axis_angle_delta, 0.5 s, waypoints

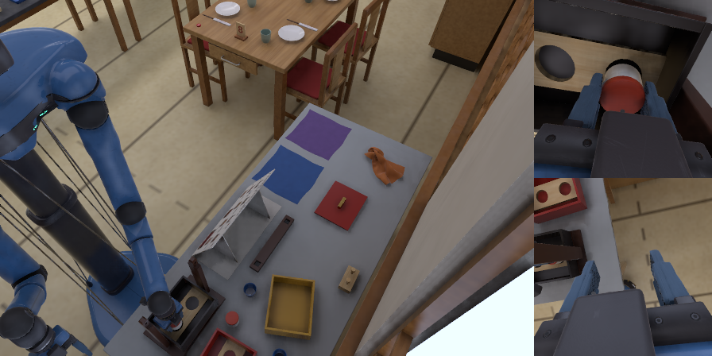R 446 -308 359, 47 -1 -88, 0 -100 1, 65. L 497 -45 77, 0 1 -100, 2 -100 -1, 50. Base. Camera 997 -168 1531, -33 48 -82, 83 56 0

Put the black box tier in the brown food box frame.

right position: 0.0 0.0 0.0
left position: 0.0 0.0 -0.3; gripper: 4.4
base: 0.0 0.0 0.0
